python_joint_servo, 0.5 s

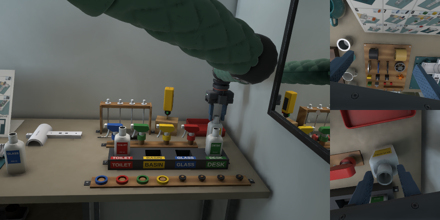R joints 57 49 -66 54 73 -76 -11, 890 -636 937, -1 0 -100, 25 -97 0, 45. L joints 35 66 -36 99 71 -94 23, 717 568 1107, 0 0 -100, 0 -100 0, 110. Torso joints 930. Base. Camera -257 -467 1383, 93 5 -35, 8 -99 7
right.servo_j([0.988, 0.849, -1.144, 0.948, 1.281, -1.329, -0.199])
right.gripper.move(0.045)
left.servo_j([0.609, 1.153, -0.636, 1.731, 1.237, -1.632, 0.394])
left.gripper.move(0.110)
torso.move(0.930)
base.move(0.000, 0.000, 0.000)

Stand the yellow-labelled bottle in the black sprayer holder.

right.servo_j([0.984, 0.844, -1.143, 0.939, 1.279, -1.322, -0.202])
